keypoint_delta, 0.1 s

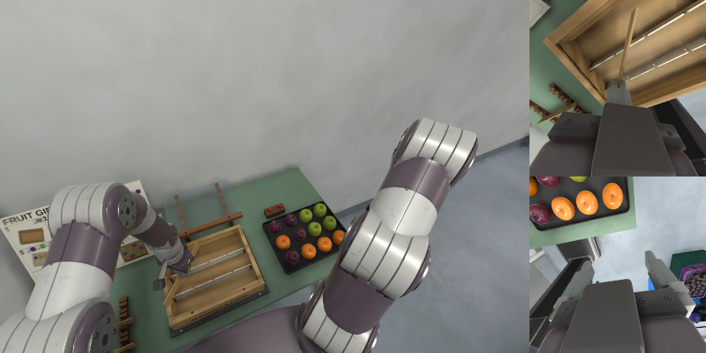R 338 681 391, 0 100 0, 92 0 40, 94. L -267 770 310, -1 100 0, 96 1 -28, 2. Base. Camera 889, 0 72 69, 100 0 0

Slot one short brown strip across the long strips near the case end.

R500500500499500499499500499 L551500522499499507507500498 B500500500
